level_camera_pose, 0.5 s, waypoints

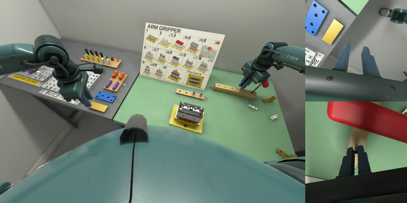R 493 490 451, 0 100 0, 20 0 -98, 8. L -249 382 272, 0 100 0, 11 0 -99, 24. Base. Head -6 55. Camera 563, 0 82 57, 100 0 0
R623623363500600500520500402008 L438595318500600500511500401024 B500500500 E500500

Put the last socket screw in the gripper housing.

R618586359501600500549499413000
